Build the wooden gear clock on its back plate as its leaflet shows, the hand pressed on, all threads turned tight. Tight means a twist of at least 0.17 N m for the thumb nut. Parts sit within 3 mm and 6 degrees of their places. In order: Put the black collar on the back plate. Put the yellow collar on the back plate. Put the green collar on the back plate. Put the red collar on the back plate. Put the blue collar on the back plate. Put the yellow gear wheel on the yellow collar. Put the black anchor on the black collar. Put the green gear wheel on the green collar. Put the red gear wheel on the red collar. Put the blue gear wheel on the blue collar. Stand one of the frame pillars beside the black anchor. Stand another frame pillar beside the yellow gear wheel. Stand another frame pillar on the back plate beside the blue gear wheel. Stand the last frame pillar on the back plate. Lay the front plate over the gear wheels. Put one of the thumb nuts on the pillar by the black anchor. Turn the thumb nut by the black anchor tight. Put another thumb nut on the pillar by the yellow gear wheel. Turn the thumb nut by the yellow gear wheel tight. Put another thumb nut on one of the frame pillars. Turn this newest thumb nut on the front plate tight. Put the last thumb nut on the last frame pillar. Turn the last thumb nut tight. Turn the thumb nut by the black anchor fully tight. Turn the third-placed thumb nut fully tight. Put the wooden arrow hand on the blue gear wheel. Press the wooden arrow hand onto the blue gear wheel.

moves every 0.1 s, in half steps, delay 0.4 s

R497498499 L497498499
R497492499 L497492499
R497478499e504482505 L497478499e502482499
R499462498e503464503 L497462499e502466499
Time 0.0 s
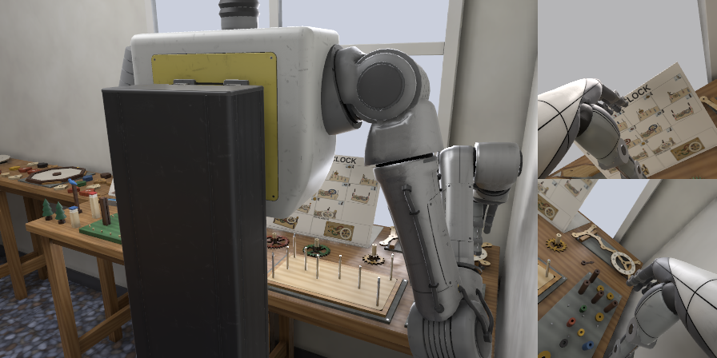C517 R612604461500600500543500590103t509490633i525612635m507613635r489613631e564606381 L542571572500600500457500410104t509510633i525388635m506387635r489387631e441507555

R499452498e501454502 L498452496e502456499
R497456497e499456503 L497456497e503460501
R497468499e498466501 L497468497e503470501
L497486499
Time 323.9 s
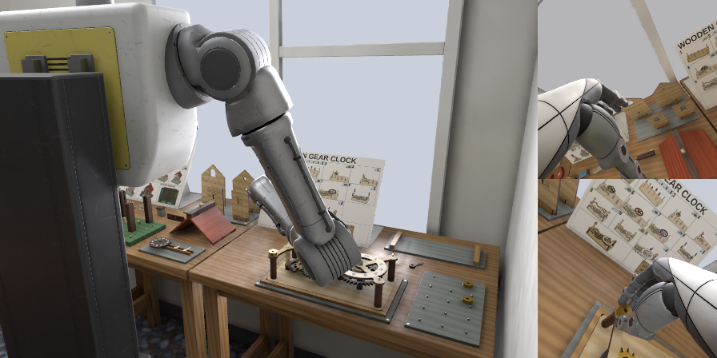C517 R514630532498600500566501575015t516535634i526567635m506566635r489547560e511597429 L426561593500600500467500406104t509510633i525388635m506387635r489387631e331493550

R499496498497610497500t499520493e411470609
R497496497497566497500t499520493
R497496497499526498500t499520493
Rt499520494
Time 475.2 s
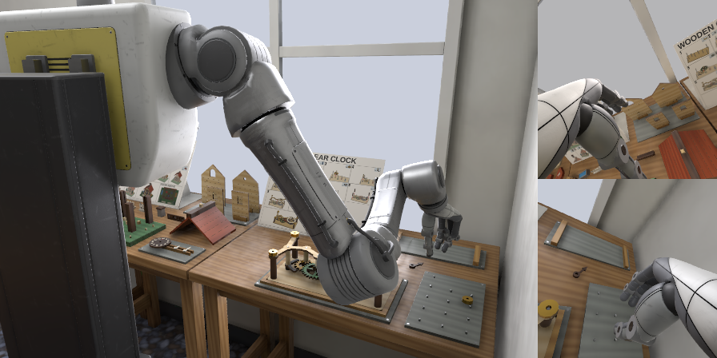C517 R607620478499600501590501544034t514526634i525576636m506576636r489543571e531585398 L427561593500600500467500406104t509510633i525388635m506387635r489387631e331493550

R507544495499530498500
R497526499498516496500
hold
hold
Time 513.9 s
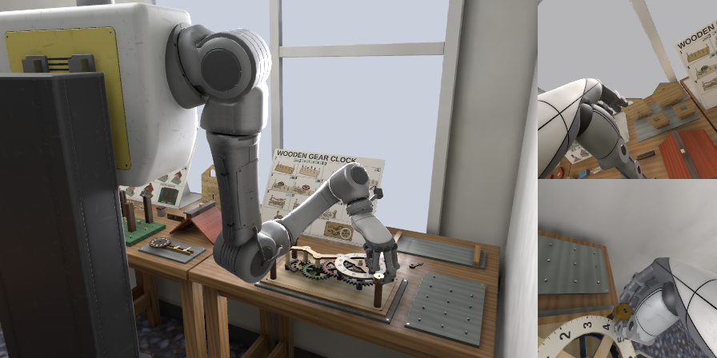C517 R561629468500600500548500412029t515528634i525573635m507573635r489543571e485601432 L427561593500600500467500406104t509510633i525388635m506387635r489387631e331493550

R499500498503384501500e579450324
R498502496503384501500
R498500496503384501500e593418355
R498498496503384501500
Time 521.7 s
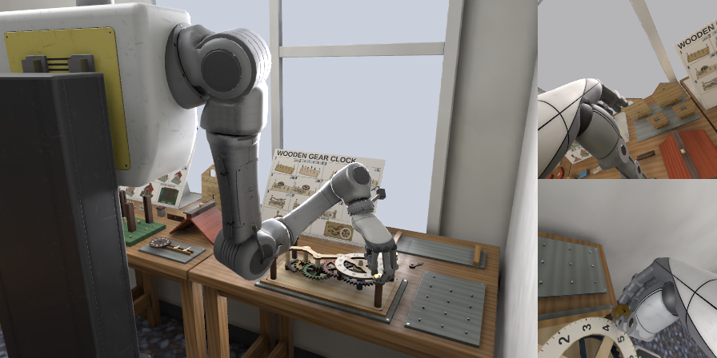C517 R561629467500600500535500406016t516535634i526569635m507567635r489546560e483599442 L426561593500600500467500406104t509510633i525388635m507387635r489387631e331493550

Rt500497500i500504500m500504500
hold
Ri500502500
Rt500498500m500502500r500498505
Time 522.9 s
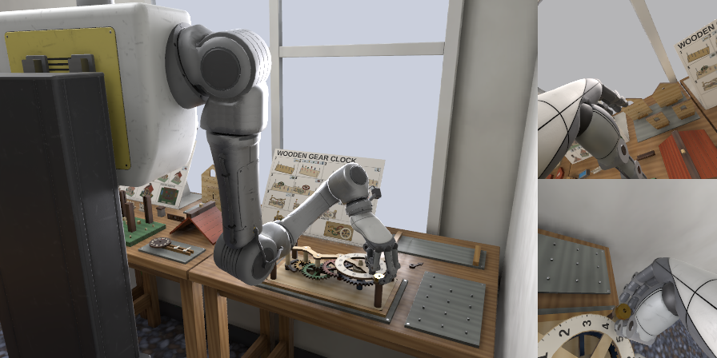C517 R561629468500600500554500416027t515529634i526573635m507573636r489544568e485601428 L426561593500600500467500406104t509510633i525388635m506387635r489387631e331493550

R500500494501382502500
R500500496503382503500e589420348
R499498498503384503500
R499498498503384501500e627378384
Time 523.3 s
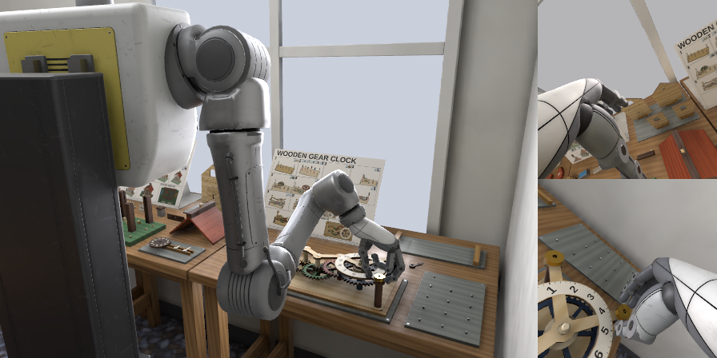C517 R561629467501600499599499489029t515528635i526573635m507573636r489544571e496597393 L426561593500600500467500406104t509510633i525388635m506387635r489387631e331493550

R500496496503400501500
R500496496503444503500
R501496497503482503500
R499496498503498501500
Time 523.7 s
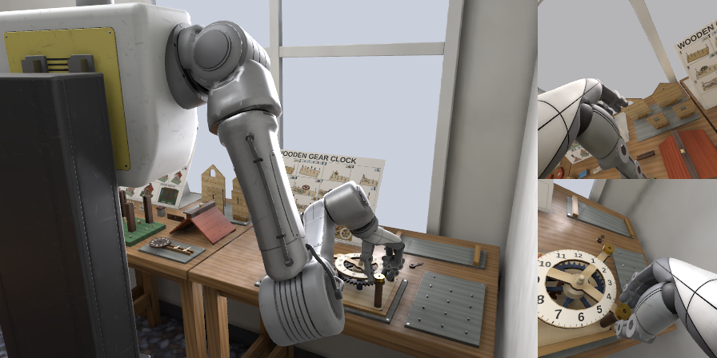C517 R561630467501600498576501565028t515528635i526573635m507573636r489544571e517578366 L427561593500600500467500406104t509510633i525388635m506387635r489387631e331493550

R497496499
R497498499t501504500i500499501m500497500
Rt501507500i500496501m500494500
Ri500496500
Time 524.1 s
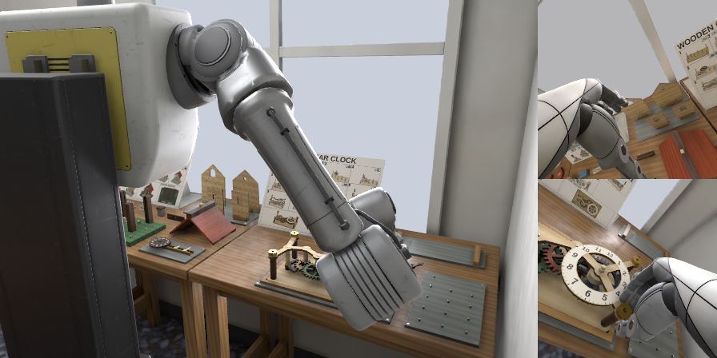C517 R561629467500600499557501582028t515528635i526573635m507573636r489544571e526568361 L427561593500600500467500406104t509510633i525388635m506387635r489387631e331493550

Rt501506500i500493500m500494500
Rt500501499i500493499m500500499
Rt500503499i500499499m500498499
Rt501510497i499497498m500495498
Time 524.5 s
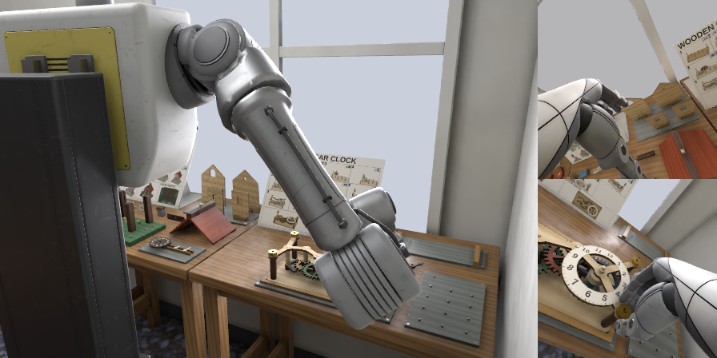C517 R561629467500600500557500582020t516533635i526570636m507569636r489544571e526568361 L427561593500600500467500406104t509510633i525388635m506387635r489387631e331493550

Rt502516496i499495498m500492498r500500497
R499498498502500499500t502517495i499493498m499492497
R499498498505502496500t502516495r500500497
R497498499508504494500t502516495i499493498r500500497
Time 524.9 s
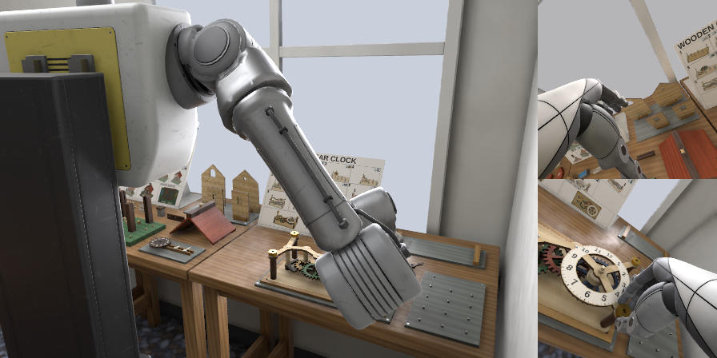C517 R561629467500600500557501582018t516533635i526568635m507568635r489544571e526568361 L427561593500600500467500406104t509510633i525388635m507387635r489387631e331493550

R497498499508504494500t502517495i498492498m500492497r500500497
R497498499507504495500t502518494r500500497
Rt502518494i498491497m500491496r500501497
Rt502520494i499490497r500501497
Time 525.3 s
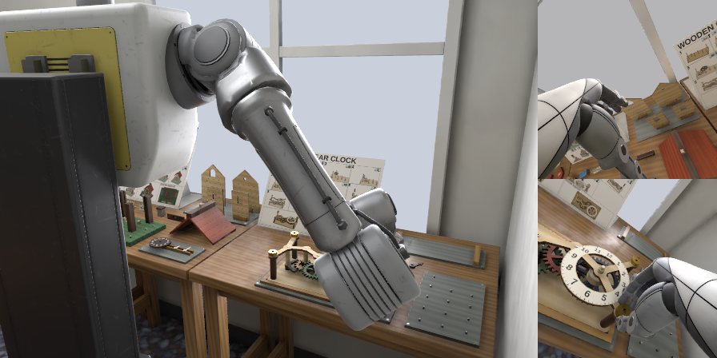C517 R561629467501600502558498582016t516535634i526568635m506567635r489544568e523570360 L427561593500600500467500406104t509510633i525388635m507387635r489387631e331493550

Rt502520493m500490496r500501497
Rt502520493
R498498501t502520493i498490497r500501498
Rt502520493
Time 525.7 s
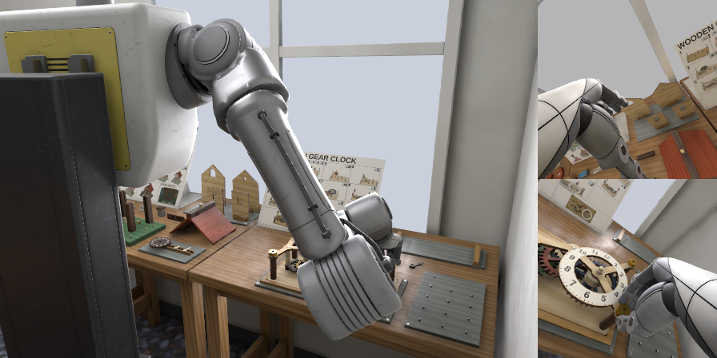C517 R561629467504600505559494580016t516535634i525568635m507567635r489544564e520571359 L427561593500600500467500406104t509510633i525388635m506387635r489387631e331493550

Rt502520493r500501499
Rt502520493
Rt501520493
Rt501520493
Rt502523492i498488496m499489495
Rt504535485i497482494m499483492
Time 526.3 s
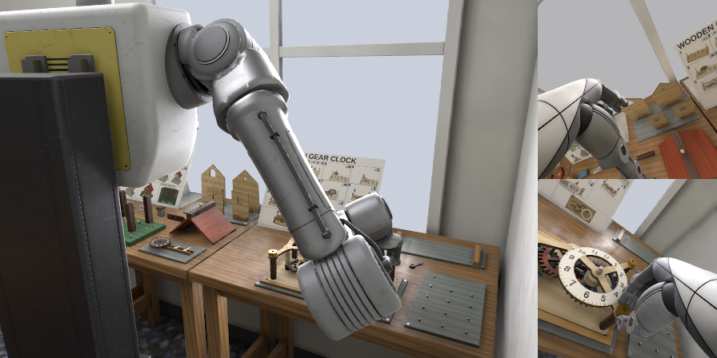C517 R561629467504600505559494580016t516535634i526568635m507567635r489546560e520571360 L427561593500600500467500406104t509510633i525388635m506387635r489387631e331493550

R498498501502502499500t504538482i497481492m499482491
R498498501502512499500t504538482i497480492m499482491
R496498502500526500500t504538482
R496498502500534500500t504538482
R496498502500534500500t504538482
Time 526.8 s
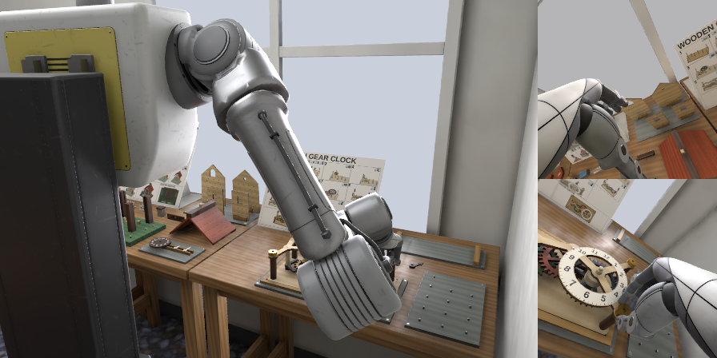C517 R561629467504600505560493580015t516536634i526567635m507566635r489546560e520571360 L427561593500600500467500406104t509510633i525388635m506387635r489387631e331493550

R496498502500522500500t504538482
Rt504538482
Rt504538482
Rt504538481
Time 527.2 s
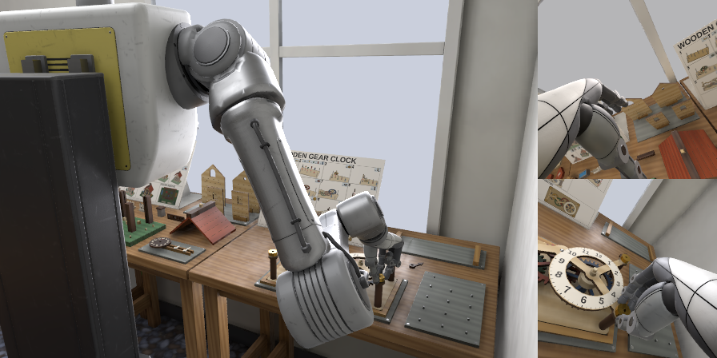C517 R561629467504600504574494566014t516536634i526567635m507566635r489546560e511579364 L427561593500600500467500406104t509510633i525388635m506387635r489387631e331493550

R498498501502502499500t504538482
R498498501502514499500t504538482
R499498503500526500500t504538482
R499498503500532500500t504538482
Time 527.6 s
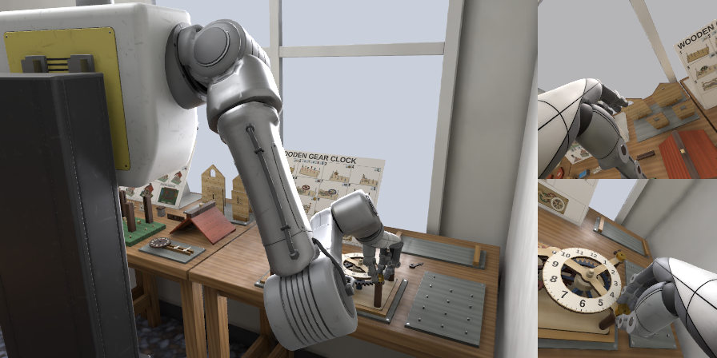C517 R561629467505600504577494564014t516536634i526567635m507566635r489546560e509581365 L427561593500600500467500406104t509510633i525388635m506387635r489387631e331493550

R499498503499532498500t504538482
R499498503499524498500t504538482
Rt504538481
Rt504538482
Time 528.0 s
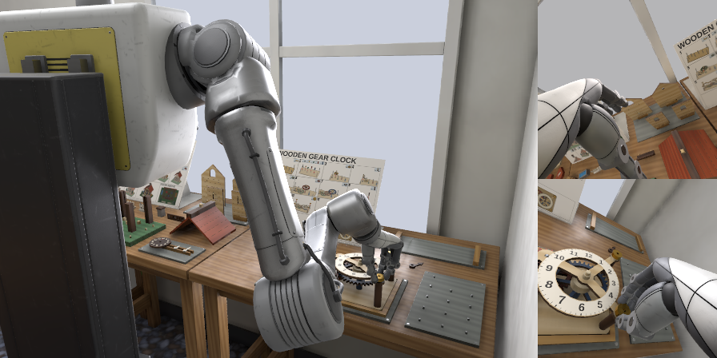C517 R561629467505600504585494552014t516536634i526567635m507566635r489546560e504586370 L427561593500600500467500406104t509510633i525388635m506387635r489387631e331493550

R500498500502500499500t504538482
Rt504538482
Rt504538482
R501498502500502500500t504538482
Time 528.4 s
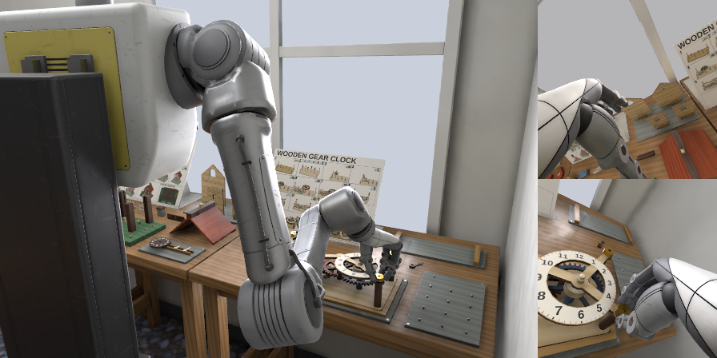C517 R561629467506600502590494543014t516536634i526567635m507566635r489546560e500589374 L427561593500600500467500406104t509510633i525388635m506387635r489387631e331493550

R499498503500512500500t504538482
R499498503500524500500t504538482e482520534
R499498503502532499500t504538482
R499498503501534497500t504538482
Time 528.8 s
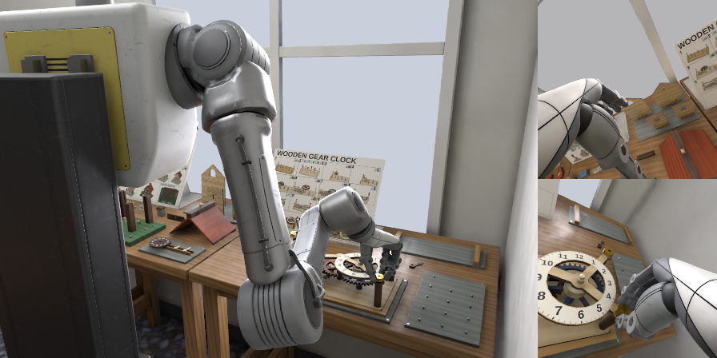C517 R561629467506600503590494542014t516536634i526567635m507566635r489546560e500589374 L427561593500600500467500406104t509510633i525388635m506387635r489387631e331493550

R499498503499524498500t504538482
Rt504538482
R501498502t504538482
Rt504538482
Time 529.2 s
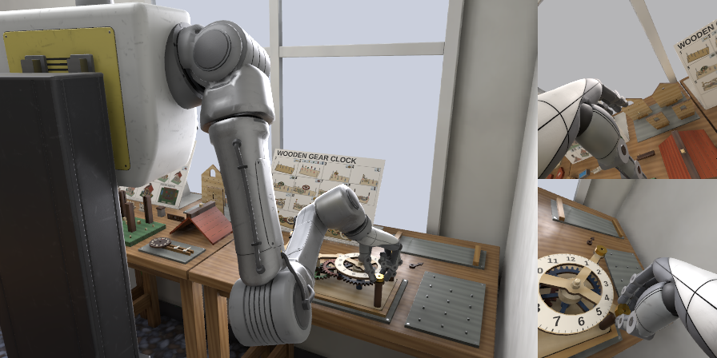C517 R561629467506600502597493524014t516536634i526567635m507566635r489546560e494593381 L427561593500600500467500406104t509510633i525388635m506387635r489387631e331493550

R501498502502502499500t504538482
R501498502502514499500t504538482
R502498504500526500500t504538482e488516540
R502498504500534500500t504538482e499516544
R502498504500534500500t504538482e512510534
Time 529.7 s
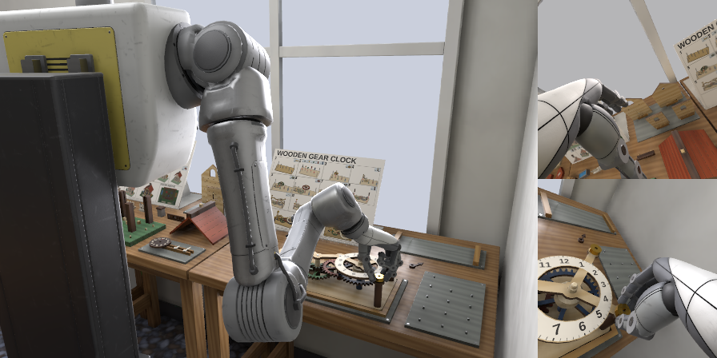C517 R561629467506600501598493520014t516536634i526567635m507566635r489546560e493594383 L427561593500600500467500406104t509510633i525388635m506387635r489387631e331493550

R502498504500524500500t504538482
Rt504538482
Rt504538481
Rt504538481
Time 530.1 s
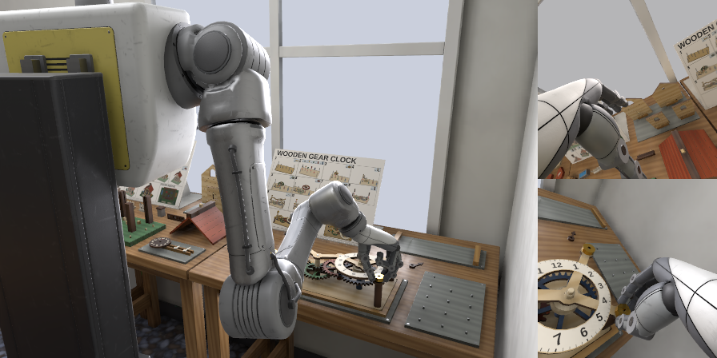C517 R560629467506600500600494500014t516536634i527567635m507566635r489546560e492596390 L426561593500600500467500406104t509510633i525388635m506387635r489387631e331493550

R501498502501502497500t504538482
R501498502501512497500t504538482e515502509
R502498504502526499500t504538482e524504522
R503498503500534500500t504539482
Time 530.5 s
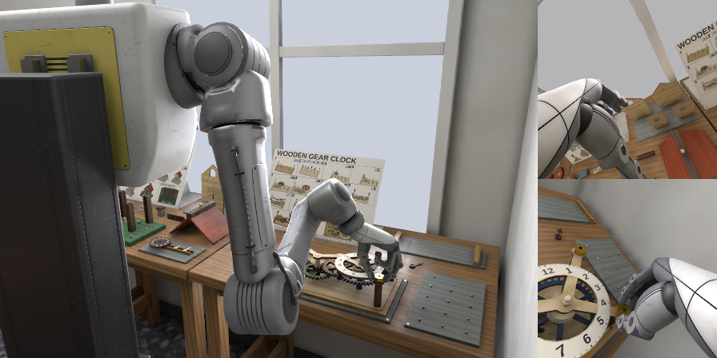C517 R561629467506600499600494496015t516535634i526567635m507566635r489546560e493597391 L427561593500600500467500406104t509510633i525388635m507387635r489387631e331493550

R503498501500534500500t504538482
R502498499500524500500t504539482i496484494
Rt504538482m498480491
Rt504538482i497485494m498480490
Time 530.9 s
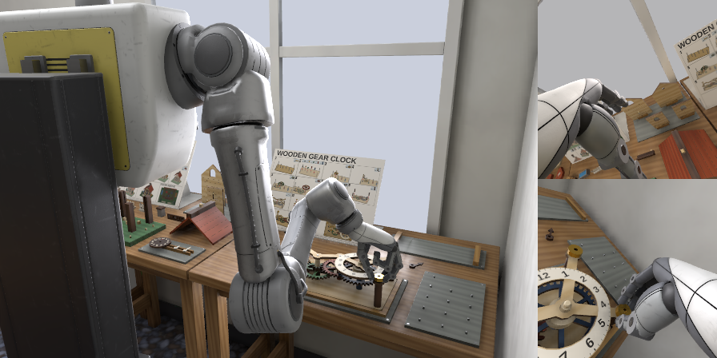C517 R561629468506600499598494482014t516535634i526565635m507567635r489546560e495597395 L427561593500600500467500406104t509510633i525388635m506387635r489387631e331493550

Rt504538482
Rt504538482
Rt504538482
Rt504538482
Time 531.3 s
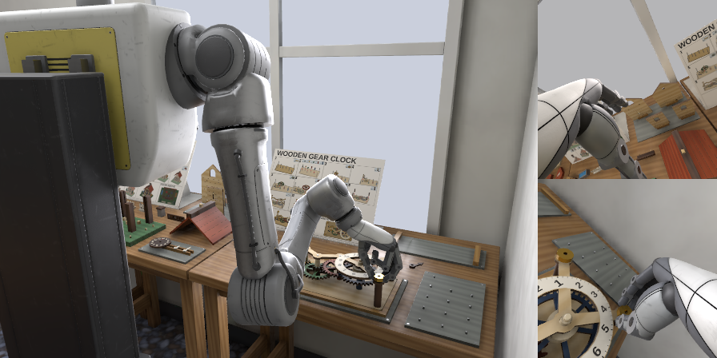C517 R561629468506600499596494472013t516536634i525564635m505567636r489546560e493599399 L426561593500600500467500406104t509510633i525388635m506387635r489387631e331493550

Rt502522492i498491497m501489495
Rt500502500i500499500m500499500
Rt500499500i500501500m500501500
hold
Rt500500499i500501499m500501499
Ri500501500m500501500
Rt500497499i500505500m500504500
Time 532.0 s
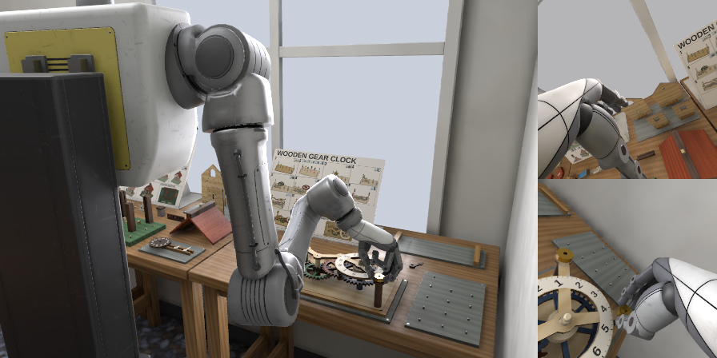C517 R561629468506600499596494472017t516534635i526565635m504568636r489546560e493599399 L427561593500600500467500406104t509510633i525388635m506387635r489387631e331493550

Rt499494499i500507500m501506500r500498505
Rt499494500i500506500m502505500r500497507
Rt499497501m502501500r500498508
R498498496501492502500r500499506
R500498494501478508500r500500504e518490471
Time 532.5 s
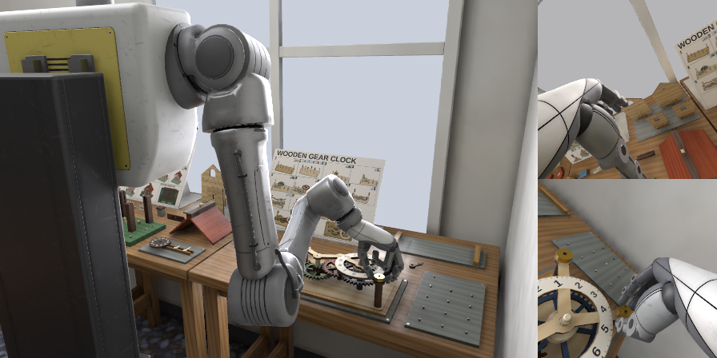C517 R561629468506600499596493471024t515531634i526570635m504572636r489546561e493599399 L427561593500600500467500406104t509510633i525388635m506387635r489387631e331493550

R501498493503458512500t500501500
R501498493501432508500
R500498496502414504500e560448390
R500498496502408499500m501500500
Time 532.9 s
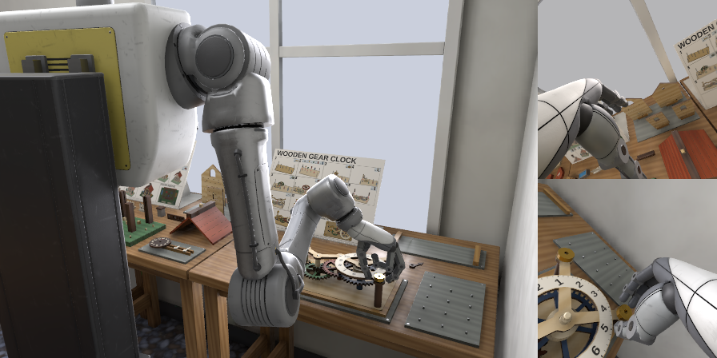C517 R561629468504600499597496478030t515527635i526573635m506573635r489543570e495598396 L427561593500600500467500406104t509510633i525388635m506387635r489387631e331493550

R500498496502424499500
R499498498503458501500
hold
hold
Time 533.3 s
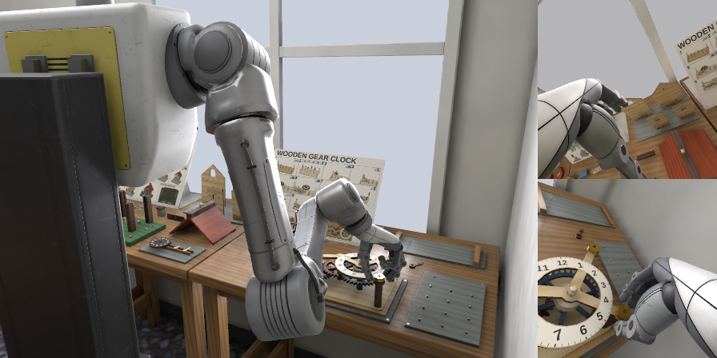C517 R561629467501600500593499538029t515528634i526573635m507573635r489543571e506588377 L427561593500600500467500406104t509510633i525388635m506387635r489387631e331493550

R499498498500500500500
R498498496501496497500t501504500i500499501m500496500
R498500496503486497500t501506500i500497501m500495500
R497500499502484495500i500496500m500495500
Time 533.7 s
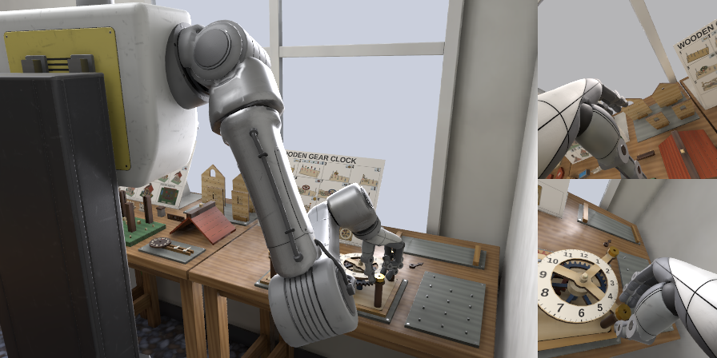C517 R561629467500600501588500548029t515528634i526573635m507573635r489543571e510584371 L427561593500600500467500406104t509510633i525388635m506387635r489387631e331493550

R497500499504490494500t501505500i500494500m500494500
R497500499504496494500t500499500i500494500m500499500
Ri500495500
Ri500494500
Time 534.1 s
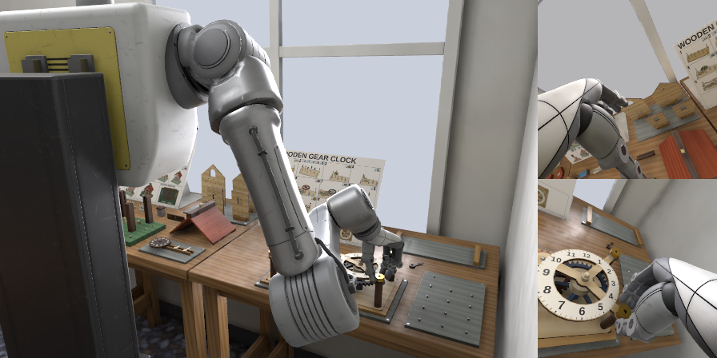C517 R561629467502600501584497554021t516532634i526571636m507569636r489543571e511582368 L427561593500600500467500406104t509510633i525388635m506387635r489387631e331493550

Rt501506499i499497499m499496499
Rt501513497i499495498m499492498r500500498
Rt502516496i498494497m499492497r500500497
Rt501514496r500500497
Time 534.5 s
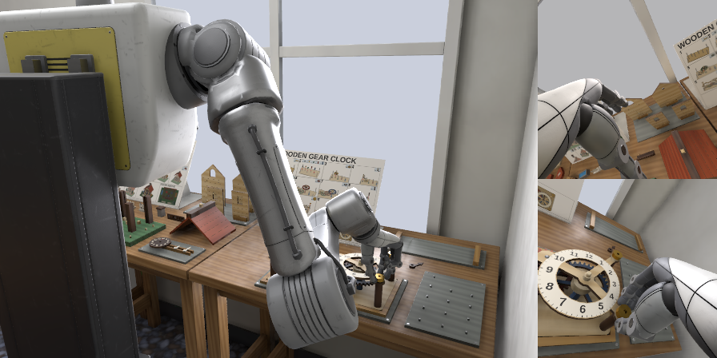C517 R561630467505600503583494556019t515531635i526565636m507569636r489543571e510582367 L427561593500600500467500406104t509510633i525388635m506387635r489387631e331493550

Rt502521493i498490496m500489495r500500497
Rt503531487i497484494m500483492r500500497
R499498498500506500500t503534485i497483493m499482491r500500497
R501498497500516500500t504535484i497482493m499481491r500501497
R501498497500522500500t503535484r500501497
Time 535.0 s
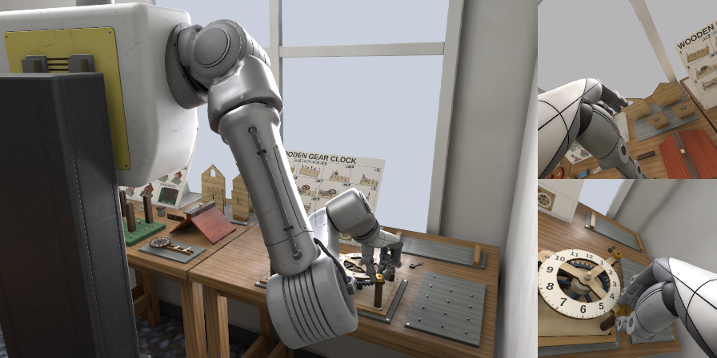C517 R561630467505600503583494556015t516534634i525565635m506567636r489543568e510582367 L427561593500600500467500406104t509510633i525388635m506387635r489387631e331493550

R501498497500526500500t504539481i497480492m499478489r500501497
R499498498500522500500t505542478i496479491m497476488e480520526
R498498496499514498500t505542478r500501498
Rt505542478i494481492m496476487
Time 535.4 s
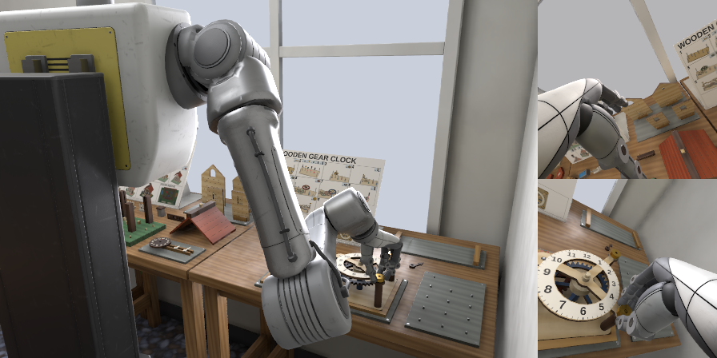C517 R561630467505600503587494548014t516535634i526564635m508567636r489544564e507585370 L427561593500600500467500406104t509510633i525388635m506387635r489387631e331493550

Rt505543478r500501499
Rt505542478r500501499
R500498496500504500500t505542478i497479491
R502498495500516500500t505542478
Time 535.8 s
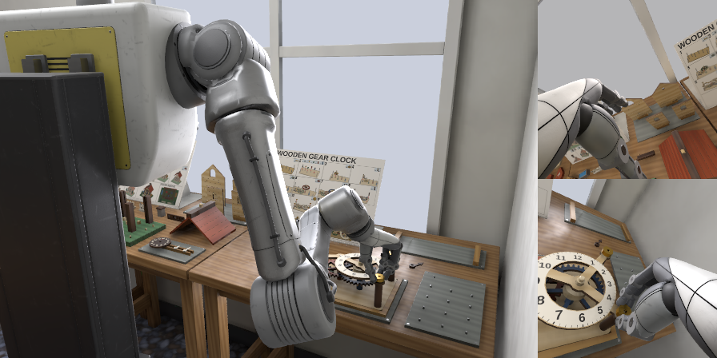C517 R561630467506600502592494539014t516535634i527563635m512568636r489545561e504587373 L427561593500600500467500406104t509510633i525388635m506387635r489387631e331493550

R502498495500524500500t505541478
R500498496500528500500t505542478i497480491m499475487
R501498497500524500500t504542478
Rt504541478m500478488
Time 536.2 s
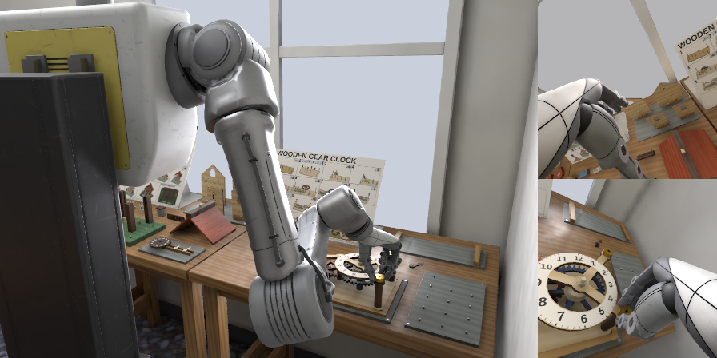C517 R561630468506600502593494535013t516536634i525563635m506568636r489546560e503588375 L427561593500600500467500406104t509510633i525388635m507387635r489387631e331493550

Rt504541478i493482491m501480489
Rt504541478
Rt504541478i493481491
R501498497500506500500t504541479i495479491
